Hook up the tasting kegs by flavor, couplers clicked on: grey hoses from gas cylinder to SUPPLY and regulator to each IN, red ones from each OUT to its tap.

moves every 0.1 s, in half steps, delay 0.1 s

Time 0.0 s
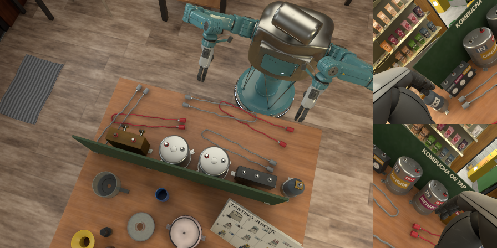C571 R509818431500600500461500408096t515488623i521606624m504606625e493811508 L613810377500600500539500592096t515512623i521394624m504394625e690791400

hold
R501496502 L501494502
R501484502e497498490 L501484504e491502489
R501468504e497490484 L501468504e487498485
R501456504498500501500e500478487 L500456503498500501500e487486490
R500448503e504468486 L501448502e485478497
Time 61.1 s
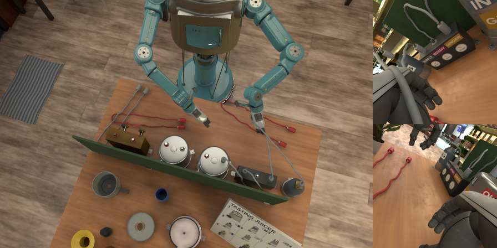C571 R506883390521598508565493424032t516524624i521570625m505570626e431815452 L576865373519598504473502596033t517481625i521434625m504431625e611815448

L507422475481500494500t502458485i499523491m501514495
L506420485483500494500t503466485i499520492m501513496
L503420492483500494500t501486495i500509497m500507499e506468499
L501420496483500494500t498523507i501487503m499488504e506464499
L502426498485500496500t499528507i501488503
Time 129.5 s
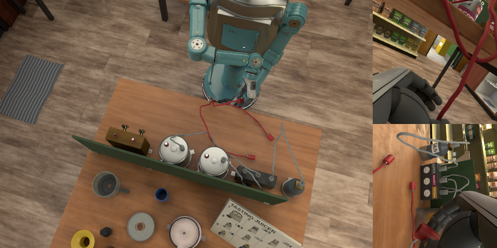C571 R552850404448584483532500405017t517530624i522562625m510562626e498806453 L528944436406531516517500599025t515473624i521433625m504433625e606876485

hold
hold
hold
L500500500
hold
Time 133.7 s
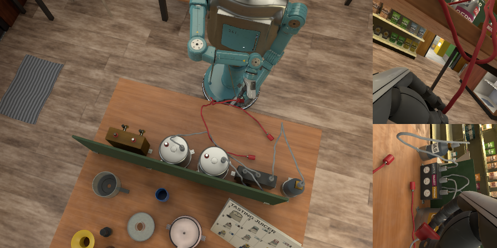C571 R552850404448584483532500405017t517530624i520563625m501560625e498806453 L529943438406531517519502598000t515465625i522448626m504452626e608877486

L541444538481522508500e585504533
L542430536478526509500e591500525
R498500501t501551469m504478488 L537422527477528507500
R486498502 L529424514478530504500
R471496502 L522432504482532501500
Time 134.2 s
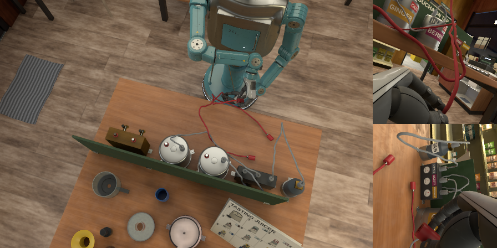C571 R551850404448584483532500405017t512530624i521561625m505563626e497806453 L540925447411531534541522588000t515465625i522448626m504453626e634876492

R456494505t505551470m500478490 L516436499482532497500
R445494506 L514438498481532493500
R443494506t524545475i499476486m498475487 L513438494481530491500e555468433
R443494506t532536481i499483490m498476488 L514438492478528490500e552462428
R443492504t521513495i500495499m499484492 L514436492478526488500
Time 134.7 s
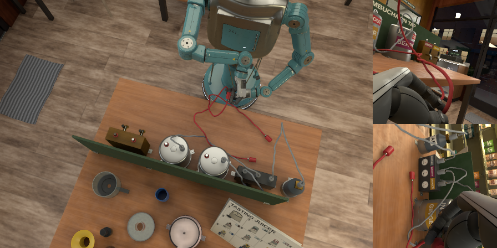C571 R537849406448584482532500405000t501565607i520531610m506553622e483806455 L545908447426544550566532568000t515465625i522448626m504453625e649869476

R441494505i500500503 L512436490477524486500
R443494506t513474516i501526515m497502502 L509438489476522484500
R466496504t512477516i501520514m496498501 L506460492485512490500
Rt512479514m496496500
Rt514488509i501500500m498496498
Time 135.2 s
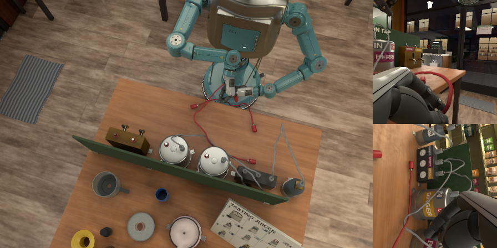C571 R527848407448584482532500405000t500558615i521552626m505555627e473805459 L547897445439560552578534553000t515465625i522448626m504453625e657859463

R500500500t516505500i499485493m499490495 L500500500500500500500
Rt516498503i499492496m500493497
Rt515490506i500501501m500496499
Rt515486506i501508503m500497499
Rm500498500
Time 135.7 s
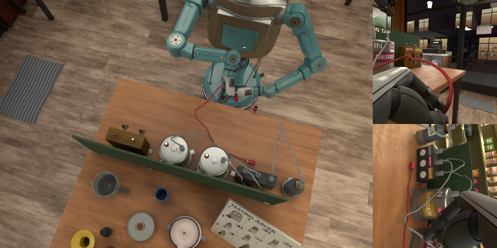C571 R527848407448584483532500405000t500556615i521546623m505553627e473805459 L547897445439560552578534553000t515465625i522448626m504453625e657859463

Rt514488505i500503501
hold
Rt514491504m499501501
hold
hold
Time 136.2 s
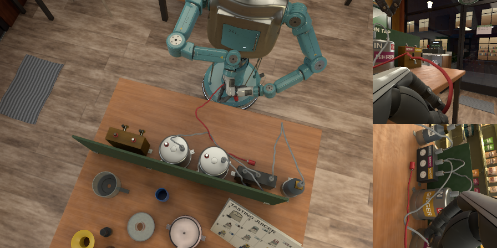C571 R527848407448584483532500405000t511545619i521549625m505554629e473805459 L547897445439559552578534553000t515465625i522448626m504453625e657859463

Rm500499499
Rm500498498
hold
hold
Rm500499499
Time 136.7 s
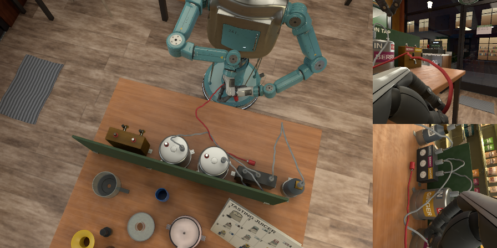C571 R527848407448584483532500405000t512544619i521549625m505552627e473805459 L547897445439559552578534553000t515465625i522448626m504453625e657859463

Rt502490501i501502501m500499500
hold
R492500502t502488501i501511501m500509500 L502494499498502499500
R475502506t501488501i500515500m500516500 L503478495491506497500
R451504510t501487502i500517500m500518500 L505458488483510491500
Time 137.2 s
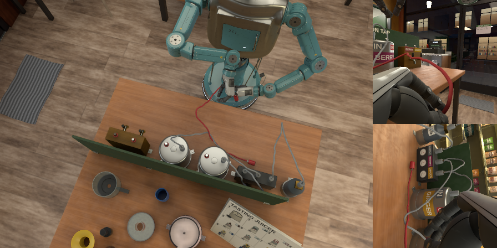C571 R524848407448584482532500405013t514531620i522558626m505560627e471805460 L548895444440562551579535551000t515465625i522448626m504453625e657857461

R431504514t501491502m500510499 L506444484477512486500
R420504518t500496502 L509436481472508483500
R418504518e429498548 L508434477470504482500
R418504520t500501501e431496554 L506432471470500482500
R418506518e434498557 L503434468471494481500
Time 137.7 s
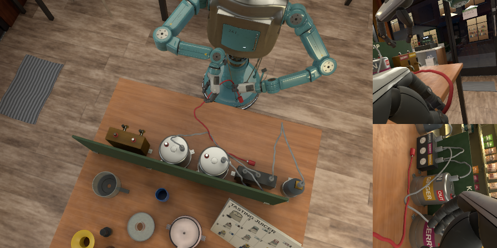C571 R506849411448584482532500405032t514522623i522570626m505569626e457806468 L550881439453579538586533538000t515465625i522448626m504453625e662845450

R418506518e435500563 L503440460472488483500
R418504518e442500565 L500446450473482485500
R424504517t501501501m499500499e452498562 L500454444477476486500
R438506514 L498464438482470489500
R457504509 L496474430487468491500
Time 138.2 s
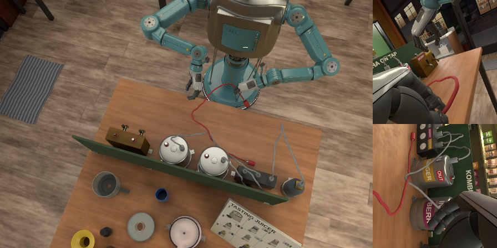C571 R483850417448584482532500405031t515524624i522570626m504569625e439806488 L551866423463592509583529547000t515465625i522448626m504453625e660838443

R478500504 L494482425492468494500
R494500502 L492490417494468495500
L491500413499468496500
L488510412503468495500
L486518412505466496500e449510477
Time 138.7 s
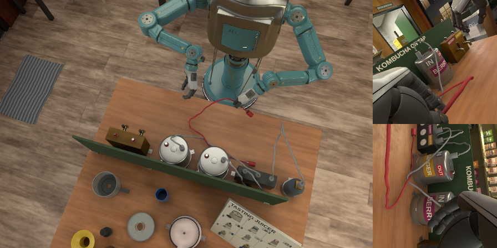C571 R481850417448584483532500405031t515524624i522570626m504569625e438806490 L549865401467594496568527569000t515465625i522448626m504453625e650841438

L484528417507466496500e444510479
L480542427510466493500
L481546443510472493500
L488530472505486494500
L496510493501496498500
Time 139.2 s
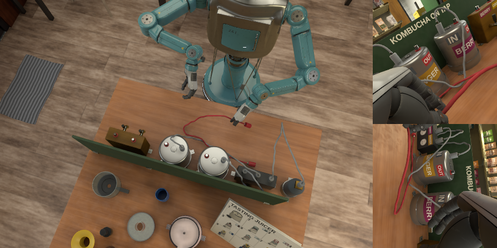C571 R481850417448584483532500405031t515524624i522570626m504569625e438806490 L544874384473596495549518585000t515465625i522448626m504453625e637844434

hold
hold
hold
hold
E500505
E500526
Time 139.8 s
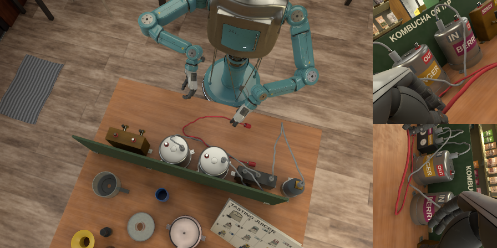C571 R481850417448584483532500405031t515524624i522570626m504569625e438806490 L544874384473596495549518585000t515465625i522448626m504453625e636844434

E500555
E500578
E500583
E500565
hold
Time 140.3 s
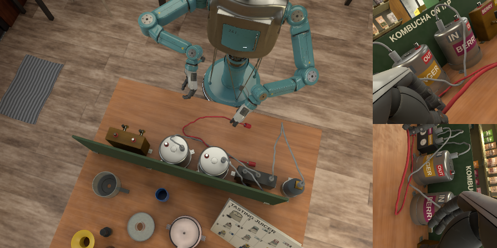C571 R481850417448584483532500405031t515524624i522570626m504569625e438806490 L544874384473596495549518585000t515465625i522448626m504453625e636844434

hold
hold
hold
hold
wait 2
R500514513508496498500 L496514493501494496500
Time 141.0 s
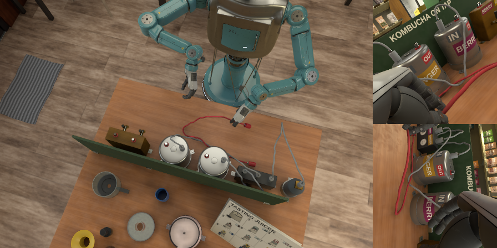C571 R481850417448584483532500405031t515524624i522570626m504569625e438806490 L544874384473596495549518585000t515465625i522448626m504453625e636844434

R500528527516494497500 L489530484503490491500
R500542542525490494500 L483546478507486488500
R500550550529488493500 L482556476506484486500
R501552552531488493500 L485564479508482483500
R501554554533488492500 L489564483508482483500
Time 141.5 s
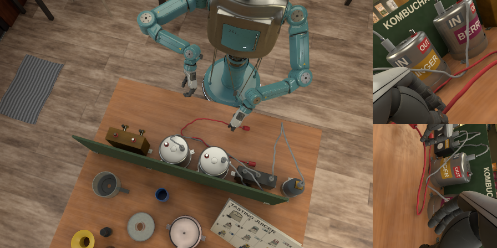C571 R481860427453588495540516410031t515524624i522570626m504569625e435808495 L542885379483599498540509591000t515465625i522448626m504453625e624847433

R501554554534488494500 L490554488504484486500
R501554552534488494500 L494544493503488491500
R501554552531488493500e497506509 L498534499504490493500
R500552550531488493500 L498526499502492493500i494538475
R500544544525490494500 L498514501
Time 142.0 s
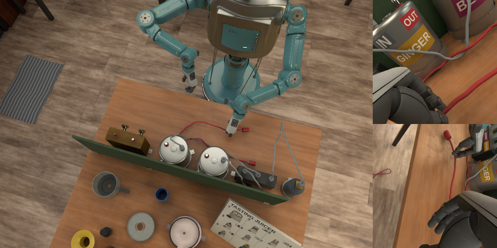C571 R481875442457589517551539423031t515524624i522570626m504569625e434810497 L540897377494600501529500596000t515465625i522448626m504453625e615848434

R501534533520492496500 L500504500
R501518518512496498500
hold
hold
hold
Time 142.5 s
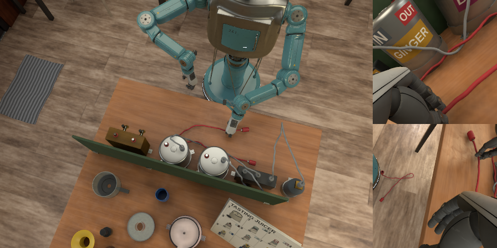C571 R482881449458587526555547431031t515524624i522570626m504569625e434812498 L540899377495600501529500596000t515465625i522448626m504453625e615849435

Lt508450469i495534480m502514490
Lt503473487i498513493m501498497
Lt501504498i499487499m500483500
Lt500516499i499478499m500472501
Lt500521500i499477498m500475500
Lt500516501i500486500m500486500
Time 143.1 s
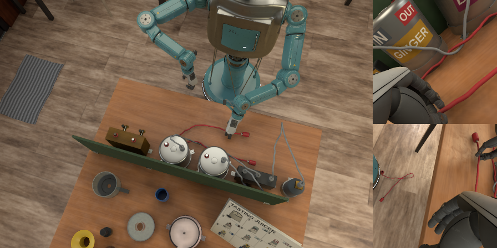C571 R482880448458587526555547431031t515524624i522570626m504569625e434812498 L540899377495600501529500596025t515472624i521433625m504432626e615849435

Lt500505501i500496501m500497500
Li500501501
Lt500498500m500502500
hold
hold
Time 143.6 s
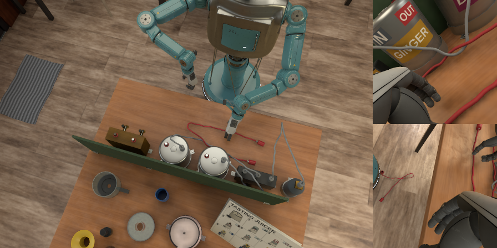C571 R482880448458587526555547431031t515524624i522570626m504569625e434812498 L540899377495600501529500596041t515481625i521425626m504425625e615849435

hold
L500490500
L502474501e507488489
L511452516
L527434534
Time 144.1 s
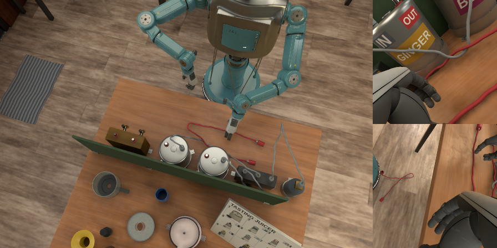C571 R482881448458587526555547431031t515524624i522570626m504569625e434812498 L541893378495600501529501596040t515481624i521425626m504425625e617847433

L541436554502496501500
L552454568504490501500
L558476575507482502500
L558492575510472505500e553516524
L558502575511466507500
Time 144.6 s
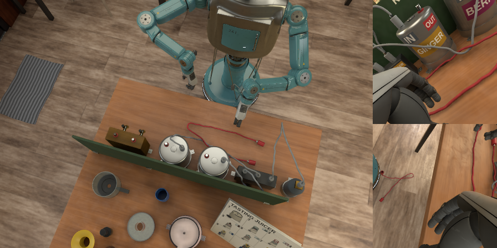C571 R482880448458587526555547431031t515524624i522570626m504569625e434812498 L554882396491600504516498599040t515481624i521426626m504425625e632849437

L557508573511464507500
L557514573512464505500
L558520570512464505500
L560528568511464507500
L559536564511464507500e546520549
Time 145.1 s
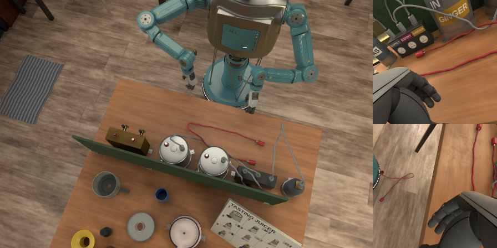C571 R482881448458587526555547431031t515524624i522570626m504569625e434812498 L569886415482598509484489598040t515481624i521426626m504425625e644856448

R504512507499498498500 L558544560510464505500e544516550
R511530517498496492500 L556552554510464505500e543514554
R521552529498494488500 L552560547512464507500
R532570536497492484500 L547568540511464507500
R540582536497492482500 L541576534510464505500
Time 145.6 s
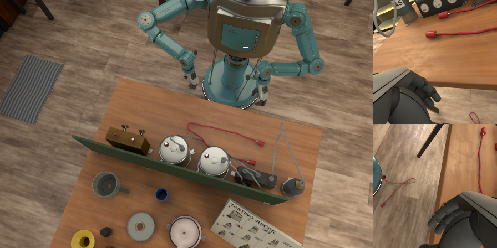C571 R486891454464590523562541433031t515524624i522570626m504569625e434817501 L583901429473596510454478586040t515481624i521426626m504425625e655860463

R543584531496492480500 L534580531510466505500
R547582526496490480500 L528582531511466507500e514510546
R551582523497490482500 L523586529509464508500e506512542
R552582520497492482500 L521588527511464507500
R553582516496492480500 L516586526510464505500
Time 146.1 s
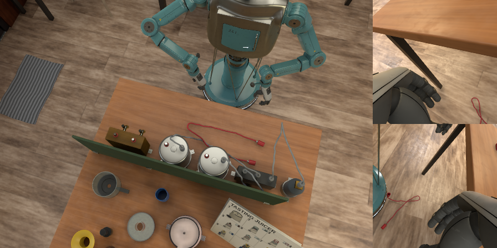C571 R500914461479596519573528438031t515524624i522570626m504569625e437830502 L591924437463593509431466564040t515481624i521426626m504425625e658863475

R555580511496490480500e528548488 L512586528508466506500
R557580508496490480500e533548484 L510588526509466508500
R552572507497492482500e534546488 L509588524511464507500
R542558506496494487500e531538491 L507588525511464507500
R526536503498496492500e521524494 L506588525508464506500
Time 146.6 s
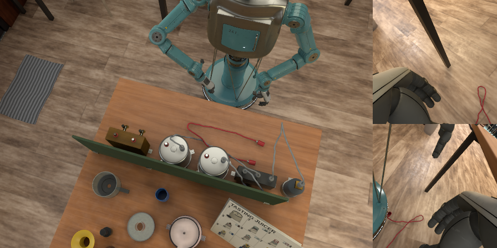C571 R514933463493599515581514443031t515524624i522570626m504569625e446842499 L593947444455589504417457535040t515481624i521426626m504425625e652869485

R511516501499498496500 L506588525508464506500
L504580522508468506500
L503564518506476505500
L502540512505484503500e482508501
hold
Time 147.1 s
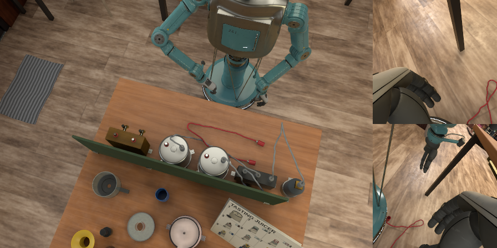C571 R516935463495599514582512444031t515524624i522570626m504569625e447844499 L594966449451587497413451510040t515481624i521426626m504425625e644873489

L500502500
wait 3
L499500498
L499500496
hold
hold
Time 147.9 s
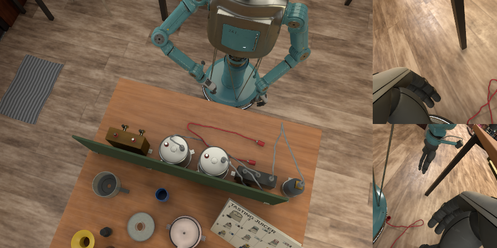C571 R516935463495599514582513444031t515524624i522570626m504569625e447844499 L594966448451587497413451509040t515481624i521426626m504425625e643873489

hold
R502502499
R502508499e501512502 L499508502e494510514
R500518500e498526507 L501518502e488522522
R498528501e496538507 L501528502e488532524
R500534500e496546507 L500534500e489538520
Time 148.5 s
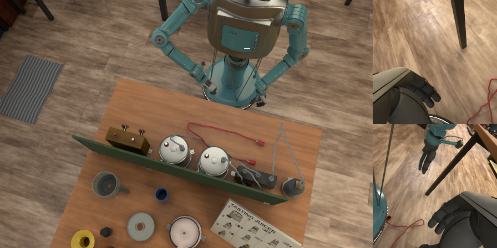C571 R516939463495599514582512444031t515524624i522570626m504569625e447849500 L594970449451587498413451509040t515481624i521426626m504425625e641877492

R501542502502500499500e496552507 L498542501e487544519
R501548502e498556507 L500548500e482546518
R500552500e499558504 L500552500e480546516
R500548500e497554503 L501548502e485544513
R500546500e497552503 L501546502e489542512
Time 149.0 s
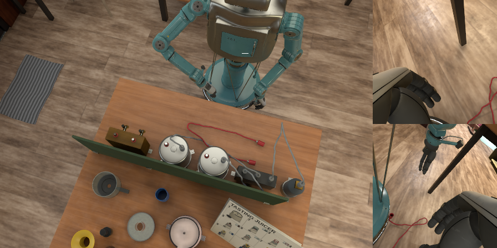C571 R516952463495599515582513444031t515524624i522570626m504569625e446863501 L594983449451587498413451509040t515481624i521426626m504425625e637889497

R500542500e497550503 L500542500500500500500e490542509
R500540500e494548502 L500538500e492540509
R500540500e494548502 L500540500e492540509
R500544500e497550503 L501544502e490540507
R500542500e497550503 L500542500e490540507
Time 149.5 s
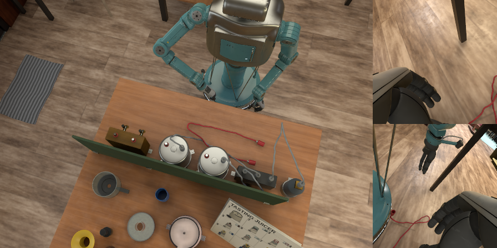C571 R516962463495599515582513444031t515524624i522570626m504569625e445874502 L594993449451587498413451509040t515481624i521426626m504425625e635898498

R500538500e494548502 L500538500e492538507
R500540500e496548501 L500540500e490540507
R500542500e496550501 L500542500e490538507
R500544500e496550501 L501544502e487540506
R500540500e496548501 L500540500e489538505
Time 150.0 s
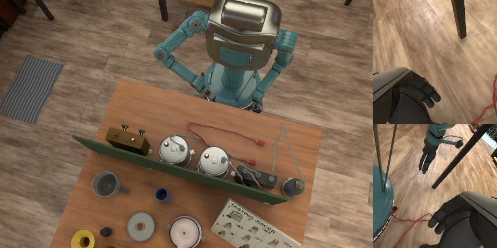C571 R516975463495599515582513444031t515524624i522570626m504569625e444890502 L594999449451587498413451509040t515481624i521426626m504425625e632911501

R500538500e496546501 L498538501e489536505
R500540500e496546501 L500540500e487536506
R501540502e496548501 L500540500e487536506
R500540500e497548503 L500538500e487536506
R499538498e497548503 L500538500e487536506
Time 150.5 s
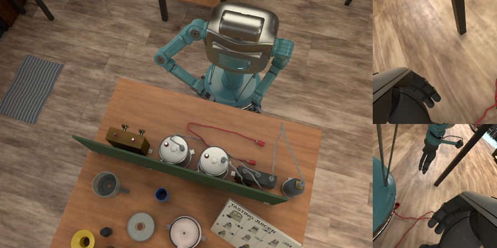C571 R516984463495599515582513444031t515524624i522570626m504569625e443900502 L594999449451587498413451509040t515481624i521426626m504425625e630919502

R500542500e496548501 L500542500e485536505
R500542500e498548501 L500544500e483536505
R500540500e499548502 L500540500e483534505
R500540500e499548502 L500540500e481534506
R500540500e499548502 L499540498e477534507
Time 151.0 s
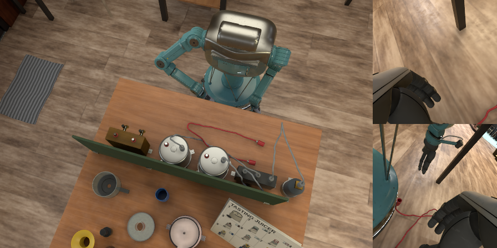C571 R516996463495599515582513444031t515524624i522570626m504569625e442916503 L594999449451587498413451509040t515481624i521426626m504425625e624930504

R499538498e497548505 L499538498e475534507
R499532498e495546506 L499532498e476530511
R498526499e495540506 L499526498e476526511
R499516498498500501500e500526506 L499516496498500501500e474516510
Re502512508 Le475504507
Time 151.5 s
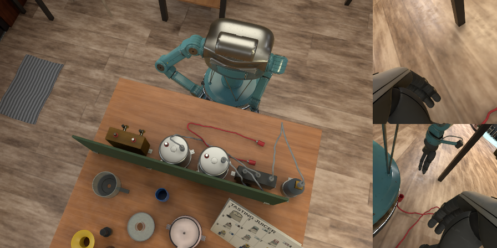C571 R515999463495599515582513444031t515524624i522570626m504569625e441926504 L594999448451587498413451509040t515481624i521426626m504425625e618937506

L500502500
hold
hold
hold
L488514502504502505500e510508485
L474528504510504512500e523516466
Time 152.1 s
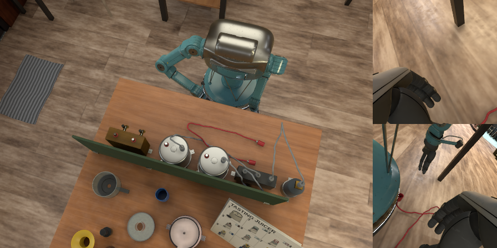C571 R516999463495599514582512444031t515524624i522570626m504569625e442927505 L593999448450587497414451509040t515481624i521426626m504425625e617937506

L462540507514506519500e532524447
L455548511517508522500e533526434
L452554514518508524500e528526425
L453554516518508524500e518524421
L454552522519508523500e508522421
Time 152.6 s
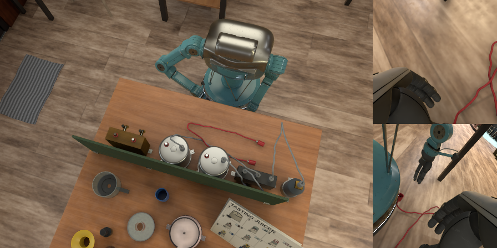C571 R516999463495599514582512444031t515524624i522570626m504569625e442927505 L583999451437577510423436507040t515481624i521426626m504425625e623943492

L457548523519508521500e489518428
L466540520514508519500
L474528516511506516500
L486516510
hold
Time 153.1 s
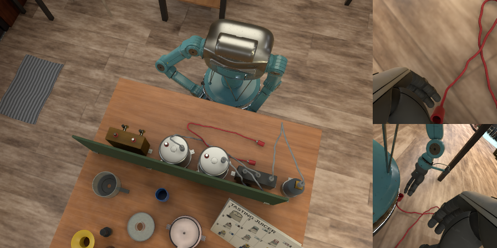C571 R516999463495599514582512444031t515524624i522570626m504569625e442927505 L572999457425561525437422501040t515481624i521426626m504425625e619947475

hold
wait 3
L499500502
hold
hold
hold
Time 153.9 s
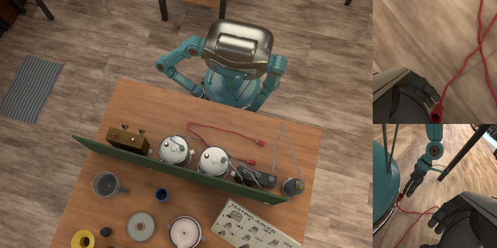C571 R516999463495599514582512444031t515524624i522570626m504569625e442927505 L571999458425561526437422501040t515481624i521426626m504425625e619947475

L501498496496510501500t500506500i500494500m500494500
L503496491492522500500t500510500i500490500m500490500
L504496486489530499500
L504496486489534499500
L504494486489536499500
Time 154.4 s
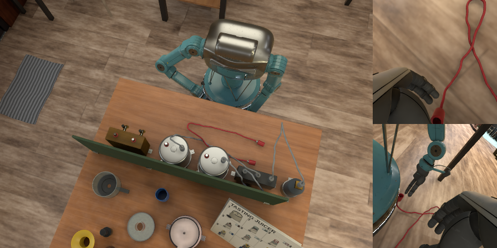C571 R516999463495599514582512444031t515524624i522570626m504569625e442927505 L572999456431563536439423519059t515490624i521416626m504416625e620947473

L504494486487536500500
L504494486488536502500
L504494486490538501500
L502494487490538501500
L504494486490536501500
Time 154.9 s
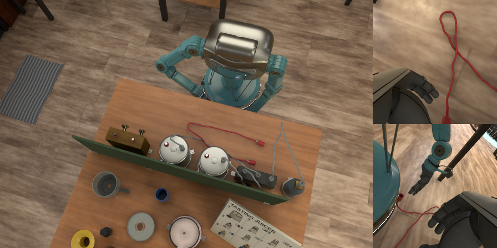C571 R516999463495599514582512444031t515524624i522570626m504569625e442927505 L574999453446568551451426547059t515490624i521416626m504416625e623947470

L504494484490536503500
L502494487490536503500
L502494487490536503500e512496476
L502494487492538502500
L504494486493538504500
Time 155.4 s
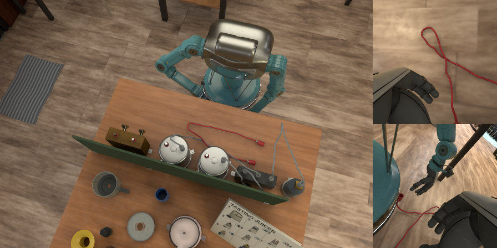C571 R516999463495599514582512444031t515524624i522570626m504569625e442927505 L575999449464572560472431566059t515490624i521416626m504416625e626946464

L505494488493536504500
L505494488491536505500
L505494488492536507500
L503496491492536507500
L502496493492536507500
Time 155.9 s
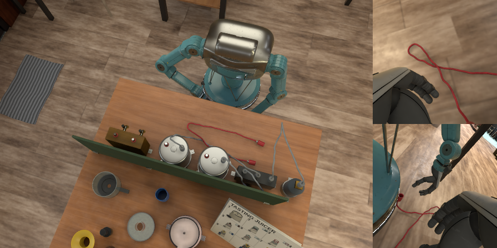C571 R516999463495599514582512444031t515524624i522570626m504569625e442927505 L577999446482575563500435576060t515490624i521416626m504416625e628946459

L498500501492536509500
L495504510494536508500
L493504512492536509500
L491504513492536509500
L491504513493536511500
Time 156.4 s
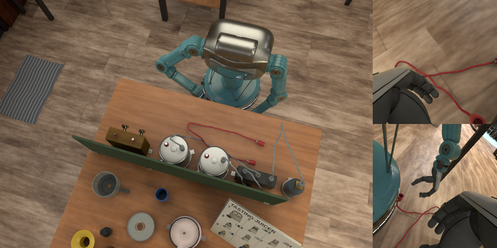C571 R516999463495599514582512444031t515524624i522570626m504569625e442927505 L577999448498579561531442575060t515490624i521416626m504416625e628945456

L491504513491536511500
L493504512491536511500
L491506513491534511500
L491504513491534511500
L491504513491534513500
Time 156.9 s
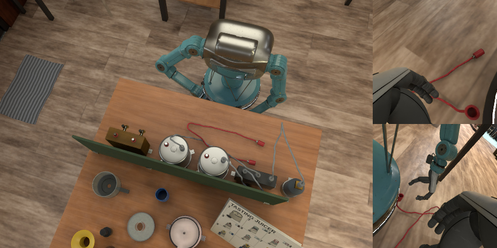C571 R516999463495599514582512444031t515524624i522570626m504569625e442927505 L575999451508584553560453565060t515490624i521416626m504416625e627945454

L494504514491534513500
L494504514491534511500
L492504515489534514500
L491504513489534514500
L493504512489534514500
